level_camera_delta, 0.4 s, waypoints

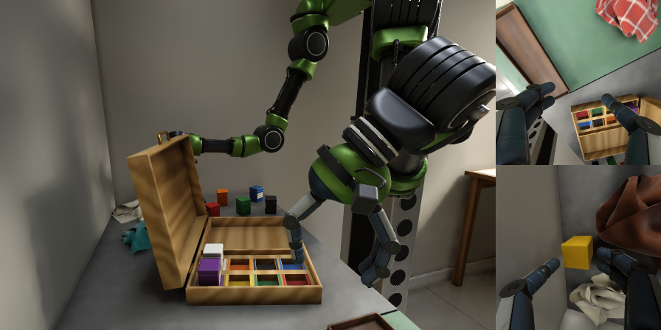R -297 324 1026, -11 96 26, 37 28 -89, 54, tips 0 -36 146, 12 35 147, -12 35 147. L 109 196 302, -9 100 2, -96 -9 26, 69, tips 0 43 145, 12 -42 146, -12 -43 146. Base. Camera 399, 0 22 98, 100 0 0

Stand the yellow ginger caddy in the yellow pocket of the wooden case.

R497521505500500500501t500500500i500500500m500500500 L500500500500500500501t500500500m500499500 B500500500
